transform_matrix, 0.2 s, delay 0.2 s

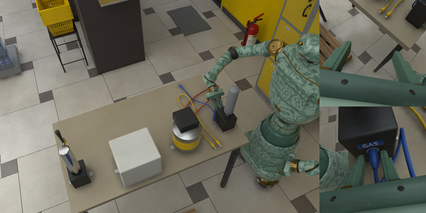R 475 -180 71, 0 78 -63, 100 0 1, 30. L 471 318 171, 48 -67 -57, -81 -58 0, 78. Base. Camera 1248 733 1564, -22 -58 -79, -92 39 -3
right matrix: -0.008 1.000 0.004 0.475 0.628 0.002 0.779 -0.180 0.779 0.008 -0.628 0.071; gripper: 0.030
left matrix: 0.330 -0.812 0.481 0.471 -0.466 -0.583 -0.665 0.318 0.821 -0.004 -0.571 0.171; gripper: 0.078
base: 0.000 0.000 0.000

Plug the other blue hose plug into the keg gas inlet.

right matrix: -0.002 1.000 0.011 0.476 0.617 -0.007 0.787 -0.193 0.787 0.009 -0.617 0.086; gripper: 0.024
